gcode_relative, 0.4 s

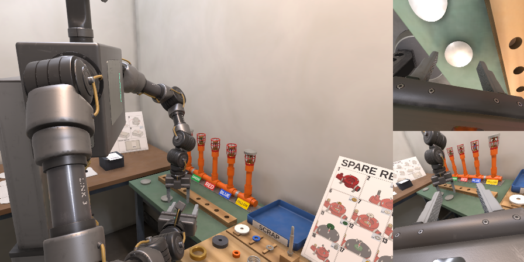R 333 -3 185, 31 95 0, 95 -31 0, 66. L 329 331 32, 0 0 -100, 99 -16 0, 76. Base. Camera 268 -837 668, 12 96 -25, 99 -12 1

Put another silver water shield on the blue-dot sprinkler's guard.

T2 G91 G1 X0.5 Y1.6 Z-19.1
